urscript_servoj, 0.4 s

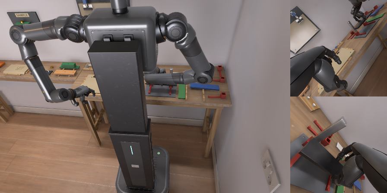R joints 0 37 -71 109 -30 -88 83, 340 -148 898, -1 -33 -94, 98 -19 5, 25, tips 16 18 123, 26 76 124, 6 45 64, -14 43 56. L joints 14 89 -123 110 -99 -69 149, 103 304 943, 30 -7 -95, -86 41 -30, 32, tips 17 -13 123, 26 -79 125, 6 -44 75, -13 -40 67. Torso joints 871. Base. Camera -735 -211 1772, 72 13 -68, 11 -99 -7
servoj([0.0014, 0.6470, -1.2372, 1.8958, -0.5285, -1.5307, 1.4515]) # right
rq_move(187) # right
set_thumb([0.016, 0.018, 0.123]) # right
set_index([0.026, 0.076, 0.124]) # right
set_middle([0.006, 0.045, 0.064]) # right
set_ring([-0.014, 0.043, 0.056]) # right
servoj([0.2360, 1.5618, -2.1398, 1.9141, -1.7240, -1.2102, 2.6039]) # left
rq_move(171) # left
set_thumb([0.017, -0.013, 0.123]) # left
set_index([0.026, -0.079, 0.125]) # left
set_middle([0.006, -0.044, 0.075]) # left
set_ring([-0.013, -0.040, 0.067]) # left
set_torso([0.871])
set_base([0.000, 0.000, 0.0000])

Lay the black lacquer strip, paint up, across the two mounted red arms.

servoj([0.0205, 0.5706, -1.2629, 1.7397, -0.5424, -1.4665, 1.5087]) # right
rq_move(228) # right
set_thumb([0.020, 0.041, 0.118]) # right
set_index([0.024, 0.053, 0.118]) # right
set_ring([-0.013, 0.043, 0.056]) # right
servoj([0.2353, 1.5588, -2.1391, 1.9114, -1.7228, -1.2109, 2.6041]) # left
set_thumb([0.017, -0.013, 0.124]) # left
set_index([0.027, -0.080, 0.125]) # left
set_ring([-0.013, -0.040, 0.066]) # left
